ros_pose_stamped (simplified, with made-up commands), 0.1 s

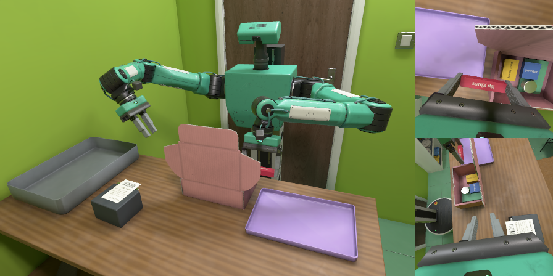R 710 -220 246, 0 55 -84, 100 -1 0, 30. L 633 151 118, 20 0 -98, -4 -100 -1, 98. Base. Camera 1399 345 621, -81 -40 -43, -42 91 -7
right_pose: {position: {x: 0.7099, y: -0.2202, z: 0.2458}, orientation: {x: -0.680, y: -0.675, z: -0.203, w: 0.202}}
right_gripper: {position: 0.0296}
left_pose: {position: {x: 0.6333, y: 0.1511, z: 0.1183}, orientation: {x: -0.995, y: 0.019, z: -0.098, w: 0.003}}
left_gripper: {position: 0.0982}
base: {forward: 0.0000, left: 0.0000, turn_left: 0.000}

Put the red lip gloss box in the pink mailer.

right_pose: {position: {x: 0.7098, y: -0.2201, z: 0.2457}, orientation: {x: -0.680, y: -0.675, z: -0.203, w: 0.201}}
left_pose: {position: {x: 0.6405, y: 0.0946, z: 0.1184}, orientation: {x: -0.995, y: 0.018, z: -0.099, w: 0.004}}
left_gripper: {position: 0.0949}
